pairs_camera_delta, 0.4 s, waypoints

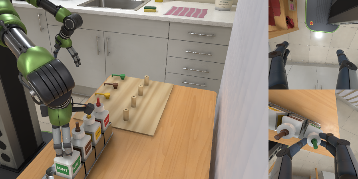R -187 153 688, -1 90 44, 18 43 -88, 29, tips 0 -23 145, 12 23 146, -12 22 146. L -373 -154 1392, -1 86 51, -95 -17 27, 126, tips 0 75 145, 12 -74 147, -12 -74 147. Base. Camera 1394, 1 -86 -50

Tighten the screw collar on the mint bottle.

R: position x=+1 y=+0 z=+0 rotation rx=-0.7 ry=+48.7 rz=+27.8 grip=-15 thumb thumb_x=+0 thumb_y=+14 thumb_z=-5 index index_x=+0 index_y=-11 index_z=-3 middle middle_x=+0 middle_y=-12 middle_z=-4 | L: position x=+0 y=+0 z=+0 | base forward=+0 left=+0 turn_left=+0.0
